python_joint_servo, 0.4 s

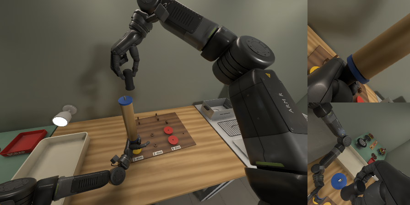R joints 119 19 -86 61 137 -90 -48, 460 -25 505, 2 -1 -100, -20 98 -1, 23, tips 15 28 124, 23 67 126, 5 65 125, -10 43 56, -22 41 51. L joints 54 28 -106 98 114 53 36, 448 -63 131, 27 -96 7, -96 -27 -2, 12, tips 7 -4 123, 20 -28 77, 5 -33 71, -9 -31 67, -19 -30 65. Torso joints 359. Base. Head -15 36. Camera 81 -22 646, 78 -21 -59, -26 -97 0
right.servo_j([2.073, 0.333, -1.494, 1.070, 2.383, -1.572, -0.843])
right.gripper.move(0.023)
right.move_thumb(0.015, 0.028, 0.124)
right.move_index(0.023, 0.067, 0.126)
right.move_middle(0.005, 0.065, 0.125)
right.move_ring(-0.010, 0.043, 0.056)
right.move_little(-0.022, 0.041, 0.051)
left.servo_j([0.947, 0.494, -1.855, 1.711, 1.994, 0.927, 0.634])
left.gripper.move(0.012)
left.move_thumb(0.007, -0.004, 0.123)
left.move_index(0.020, -0.028, 0.077)
left.move_middle(0.005, -0.033, 0.071)
left.move_ring(-0.009, -0.031, 0.067)
left.move_little(-0.019, -0.030, 0.065)
torso.move(0.359)
base.move(0.000, 0.000, 0.000)
head.move(-0.260, 0.628)

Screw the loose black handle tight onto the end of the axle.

right.servo_j([2.064, 0.286, -1.479, 1.044, 2.388, -1.585, -0.868])
right.gripper.move(0.008)
right.move_thumb(0.019, 0.053, 0.115)
right.move_index(0.021, 0.051, 0.121)
right.move_middle(0.005, 0.054, 0.120)
right.move_little(-0.021, 0.041, 0.052)
left.servo_j([0.952, 0.498, -1.856, 1.721, 2.009, 0.922, 0.617])
left.gripper.move(0.013)
left.move_thumb(0.006, -0.004, 0.123)
left.move_index(0.020, -0.028, 0.078)
left.move_middle(0.005, -0.034, 0.068)
left.move_ring(-0.010, -0.031, 0.065)
left.move_little(-0.017, -0.030, 0.063)
